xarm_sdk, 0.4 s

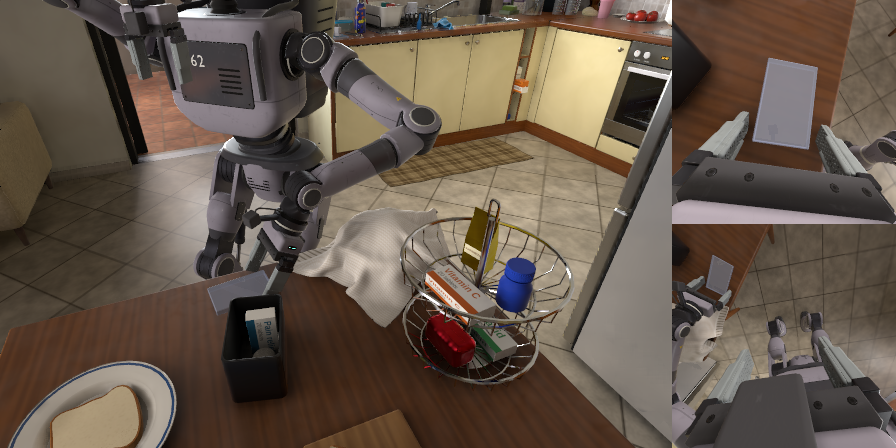R 338 45 377, 0 0 -100, 0 -100 0, 94. L 456 294 18, 42 -33 -85, -62 -78 0, 94. Camera 967 703 568, -76 -35 -55, -41 91 -2
right.set_servo_cartesian([338.4, 45.1, 377.4, -180.0, 0.0, 0.0])
right.set_gripper_position(850)
left.set_servo_cartesian([456.1, 293.6, 17.8, -179.7, -32.0, -38.6])
left.set_gripper_position(850)

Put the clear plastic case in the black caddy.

left.set_servo_cartesian([456.0, 293.8, 18.0, -179.6, -32.0, -38.6])
left.set_gripper_position(605)
